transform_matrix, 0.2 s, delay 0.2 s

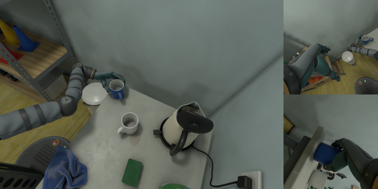R 540 -355 55, -32 -87 -38, 94 -34 -1, 70, tips 16 7 125, 20 92 125, 4 92 125, -13 92 121, -28 91 108. L 318 -64 502, 0 0 -100, -100 0 0, 96, tips 15 12 123, 21 -106 124, 4 -106 125, -13 -107 122, -28 -104 102. Camera 174 -644 707, 51 19 -84, 44 -89 7
right matrix: 0.121 0.941 -0.316 0.540 0.356 -0.339 -0.871 -0.355 -0.927 -0.007 -0.376 0.055; gripper: 0.070; thumb: 0.016 0.007 0.125; index: 0.020 0.092 0.125; middle: 0.004 0.092 0.125; ring: -0.013 0.092 0.121; little: -0.028 0.091 0.108
left matrix: -0.001 -1.000 -0.002 0.318 -1.000 0.001 0.002 -0.064 -0.002 0.002 -1.000 0.502; gripper: 0.096; thumb: 0.015 0.012 0.123; index: 0.021 -0.106 0.124; middle: 0.004 -0.106 0.125; ring: -0.013 -0.107 0.122; little: -0.028 -0.104 0.102

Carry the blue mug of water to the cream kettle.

right matrix: 0.118 0.947 -0.300 0.540 0.359 -0.322 -0.876 -0.359 -0.926 -0.005 -0.378 0.081; gripper: 0.055; thumb: 0.018 0.053 0.113; index: 0.020 0.065 0.124; middle: 0.004 0.076 0.123; ring: -0.012 0.084 0.121; little: -0.027 0.087 0.109
left matrix: -0.001 -1.000 -0.001 0.318 -1.000 0.001 0.002 -0.064 -0.002 0.001 -1.000 0.501
